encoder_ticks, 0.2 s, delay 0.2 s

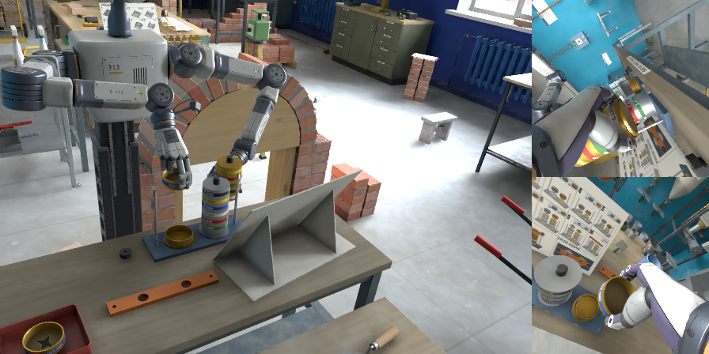R joints 99 20 -99 107 60 -82 91, 540 7 232, 0 0 -100, 100 0 0, 75, tips 15 2 125, 24 92 125, 6 92 125, -10 43 56, -22 42 51. L joints 44 77 -94 117 -126 -27 97, 453 212 91, 94 -26 -21, 26 97 0, 75, tips 15 -3 124, 21 -93 125, 4 -93 125, -12 -92 122, -26 -93 108. Torso joints 777. Base. Camera 1555 -395 856, -72 50 -49, 52 85 10
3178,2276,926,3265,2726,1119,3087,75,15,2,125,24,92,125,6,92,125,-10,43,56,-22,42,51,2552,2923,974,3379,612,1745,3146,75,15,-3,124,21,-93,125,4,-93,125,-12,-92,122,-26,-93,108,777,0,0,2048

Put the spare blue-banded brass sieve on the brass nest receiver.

3071,2246,841,3234,2588,1181,3160,60,17,23,125,23,81,126,6,83,124,-10,44,55,-21,42,51,2553,2925,974,3382,611,1744,3147,60,13,-39,119,21,-72,125,5,-84,125,-12,-88,122,-26,-94,108,777,0,0,2048
